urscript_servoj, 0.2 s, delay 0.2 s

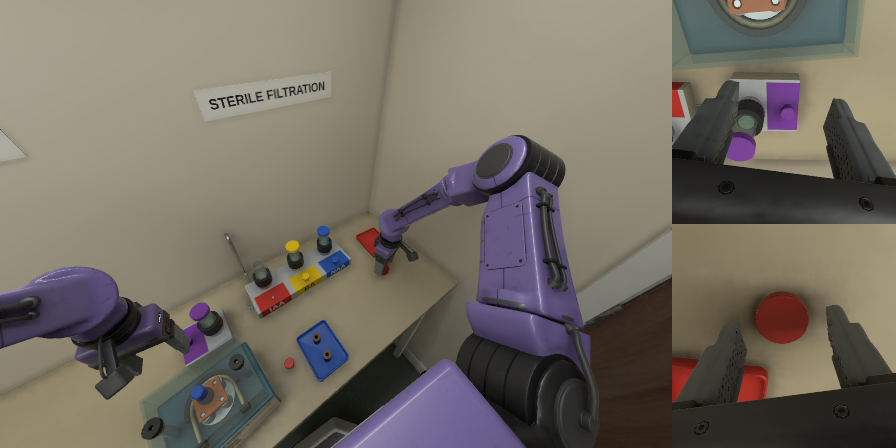R joints 132 41 -2 99 -38 -39 -3, 456 -432 37, 0 0 -100, -35 94 0, 64. L joints 162 18 21 125 -17 -56 50, 403 175 231, 0 0 -100, 5 100 0, 68. Torso joints 825. Base. Camera 122 -41 695, 63 -36 -69, -50 -87 0
servoj([2.2991, 0.7209, -0.0368, 1.7298, -0.6580, -0.6783, -0.0488]) # right
rq_move(81) # right
servoj([2.8189, 0.3141, 0.3680, 2.1801, -0.2963, -0.9743, 0.8772]) # left
rq_move(71) # left
set_torso([0.825])
set_base([0.000, 0.000, 0.0000])

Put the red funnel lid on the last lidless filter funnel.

servoj([2.2164, 0.7247, -0.0092, 1.6860, -0.6675, -0.6414, -0.0663]) # right
set_base([0.000, 0.000, -0.0002])
